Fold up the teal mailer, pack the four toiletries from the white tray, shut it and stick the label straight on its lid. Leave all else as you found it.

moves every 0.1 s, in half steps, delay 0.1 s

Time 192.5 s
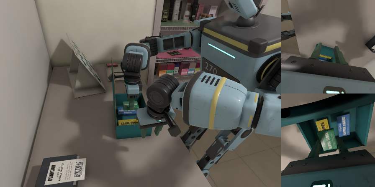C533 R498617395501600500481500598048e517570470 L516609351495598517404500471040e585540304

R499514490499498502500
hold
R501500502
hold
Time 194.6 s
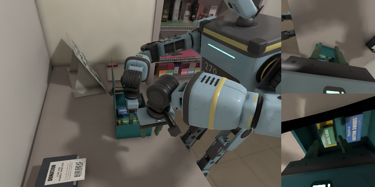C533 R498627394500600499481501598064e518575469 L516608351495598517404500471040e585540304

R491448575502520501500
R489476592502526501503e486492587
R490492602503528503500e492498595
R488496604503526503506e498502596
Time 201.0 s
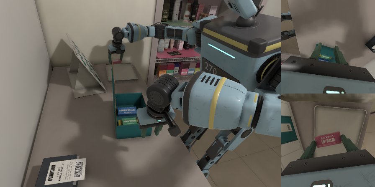C533 R461622536488598517582500557082e540565553 L516608351495598517404500471040e585540304

R549492404499468498497
R547492403499468498500
R542492402498466499500e495496495
R538492403498468499500
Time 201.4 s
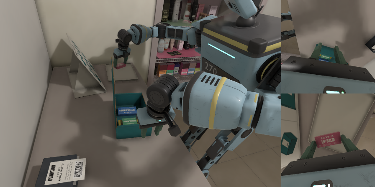C533 R472620515484598514566500575081e542565555 L516608351495598517404500471040e585540304

R535492400499468498497
R531494399499468498500
R529490397498468501500
R529490399500468500500
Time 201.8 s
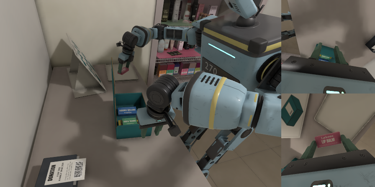C533 R480618493481598509545500589080e538566551 L516609351495598517404500471040e585540304

R527490400499468498497e462506456
R527492398499468498500e460504449
R522492397500468500500e458504443
R518490398498468501500e460510436
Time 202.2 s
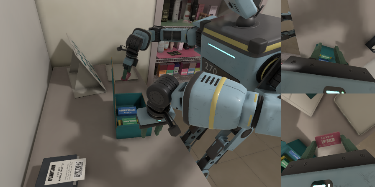C533 R486616471480598505522500598080e530568541 L516608351495598517404500471040e585540304

R516490396499468498500e461510430
R512490397500468500497e461504423
R512492396500468500500e464502420
R510492396500470500500e470500419
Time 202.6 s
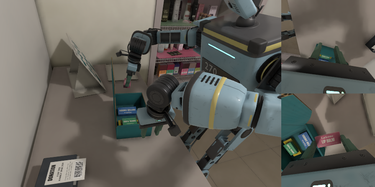C533 R490614448479598500497500600079e521570525 L516609351495598517404500471040e585540304

R510490396498476501500
R510494396498484501500
R508518407500492500500
R509544423500496500497
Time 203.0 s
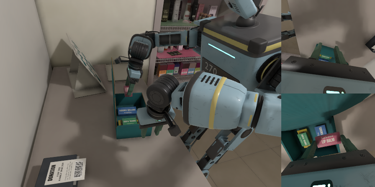C533 R492612425480598496481500598079e515570506 L516608351495598517404500471040e585540304

R505540455
R502516485
hold
hold
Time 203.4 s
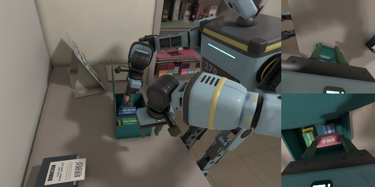C533 R494619417480598496480500598078e515574496 L516608351495598517404500471040e585540304

hold
hold
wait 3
R498526501
R498554501e504518501
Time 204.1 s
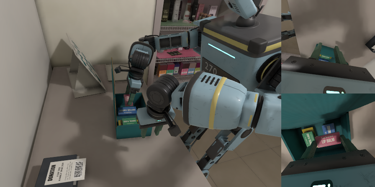C533 R493619417480598495480500598078e515575496 L516608351495598517404500471040e585540304

R500564500
R498558501501500502500
R500548500
R501530502500500500517
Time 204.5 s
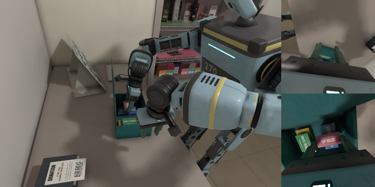C533 R493633417480598496480500598078e516580496 L516609351495598517404500471040e585540304

R500514500
R500504500
hold
hold
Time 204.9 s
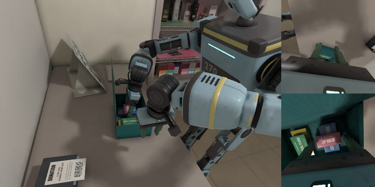C533 R493635417480598496480500598095e517581496 L516608351495598517404500471040e585540304

hold
R500454500 L490496503504502501500
R501410502500500500496 L481492505507502502500
R499404513500496500500e488450516 L477492508509502502500
R501422527500490500492 L477494506509502502500
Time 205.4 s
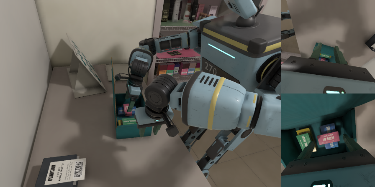C533 R493623418479598496480500598091e515574497 L513607352494598520404500472040e583541305

R501446537500478500500 L479492506509502502500
R502468541501468498494 L479492506509502502500
R503484543501464498500 L476494504509502502500
R501488543501464498493 L476494504509502504500
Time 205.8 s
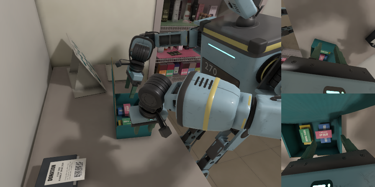C533 R494612426481598492462500592079e515569508 L508606353494596527404501473040e581543306

R502490545501464498500 L476492504509502504500
R502490545499464498494 L476494502507502502500
R504490545500464500500 L476496502507502502500
R502490545502464499494 L476496502509502504500
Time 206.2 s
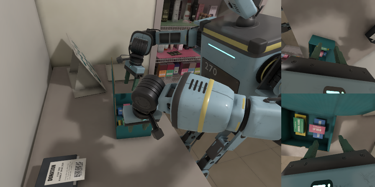C533 R494610435484598488440500580066e517568516 L504605354492594532403501475040e580544307

R499490544501464498500 L477496498509502504500
R495488545501464498493 L476498496509502502500
R490488542501464498500 L475498498509502502500
R484486541500464500494 L475500498509502502500
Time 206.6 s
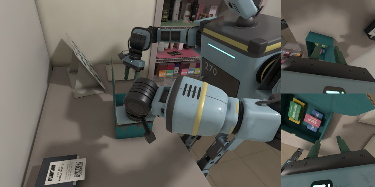C533 R494608444488598485420499560053e521567527 L498604353491592539403501476040e577547309

R477486537500464500500 L477500498509502502500
R471486532502464499494 L477500500509502504500
R466486528502464499500 L476502502509502504500
R462486522501464498500e498484499 L477502506509502502500
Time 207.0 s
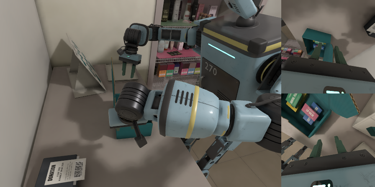C533 R489605453492598483407499536041e524565532 L493604353490589545402500478040e574550312

R458486515501464498500 L478500512507502502500
R457486509500464500500 L481502515507502502500
R457488503500464500500 L484504519509502502500
R458486497502464499500 L487502520509502502500
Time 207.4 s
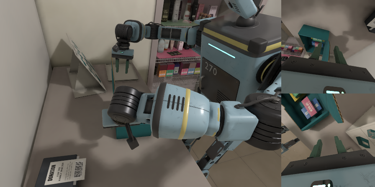C533 R480602456498598482400500509041e522562530 L488604356490585551402500480040e570552316

R456486483502466499500 L490502523
R457488470502470501500 L492502525502500501500
R472494439501482502500 L494502524
R489498418 L494502524
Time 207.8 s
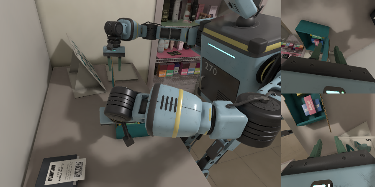C533 R470599453503598483401500483041e518560520 L486604361489583555402500481040e568554318

R497500441 L496500516
hold
hold
hold
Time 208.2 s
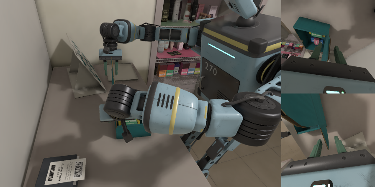C533 R469598441503598483402500481041e515560510 L485605364489583555402500481040e567554320

hold
hold
hold
L501500498
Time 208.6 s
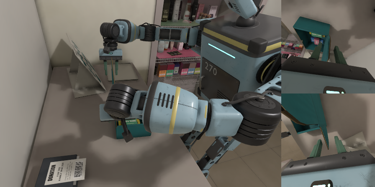C533 R469598441503598483402500481041e515560510 L485605364489583555402500481040e567554320

hold
hold
hold
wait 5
L499500502
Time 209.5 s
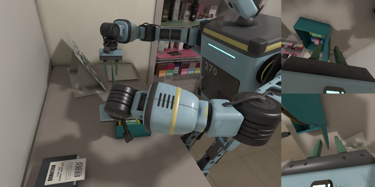C533 R469598441503598483402500481041e515560510 L485605364489583555402500481040e567554320

hold
hold
hold
R499500498500500500460 L500500500500500500460
L499500502
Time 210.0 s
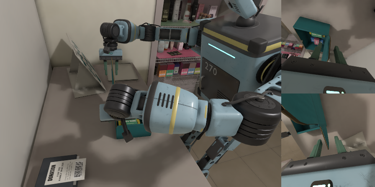C533 R469598441503598483402500481041e515560510 L485605364489583555402500481040e567554320

hold
R500500500500502500500 L501500502500498500500
R506500500500516500500 L507500502500484500500
R513500501500530500500e503496518 L514500505500470500500e530482463
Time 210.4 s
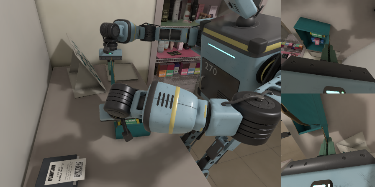C533 R469598441503598483402500481002e515560510 L485605365489583555402500480003e567554320

R516500500500538500500 L516500506500462500500
R516500500500538500500 L517500508499462498500
R516500498500538500500 L515500509499462498500
R515500496500540500500 L515500509499462498500
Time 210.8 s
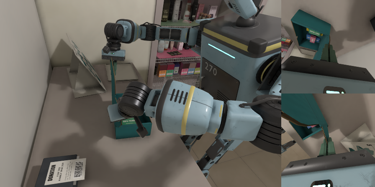C533 R472598441499598482400500507002e515560514 L488605366475583550411500455002e574550312

R515500494500538500500 L513500511499462498500
R515500494500538500500 L514500513500462500500
R515500494500538500500 L512500513499462498500
R514500492500538500500 L510500514499462498500
